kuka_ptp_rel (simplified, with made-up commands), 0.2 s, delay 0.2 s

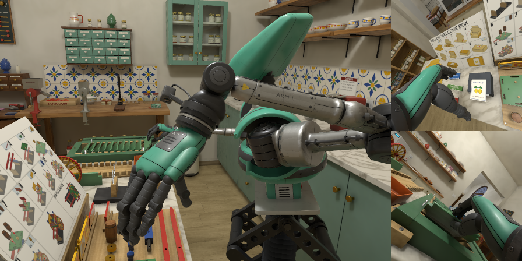R joints 17 59 -6 81 144 -27 -93, 623 -430 933, 74 22 -64, 56 33 76, 2, tips 16 38 124, 24 56 125, 7 55 126, -10 43 56, -22 41 51. L joints 77 143 -50 125 93 -75 47, 235 567 1130, 1 0 -100, -57 -82 -1, 96, tips 15 12 123, 21 -106 124, 4 -106 125, -13 -107 122, -28 -104 102. Torso joints 231. Base. Camera 105 936 1366, 19 -95 -25, -98 -20 2

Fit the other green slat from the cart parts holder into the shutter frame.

R: PTP_REL {A1 1.27, A2 -1.56, A3 0.33, A4 -1.89, A5 -1.86, A6 -2.12, A7 1.37}
R: GRIP(0.0)
L: PTP_REL {A1 0.00, A2 0.03, A3 -0.05, A4 0.10, A5 -0.05, A6 0.04, A7 0.06}
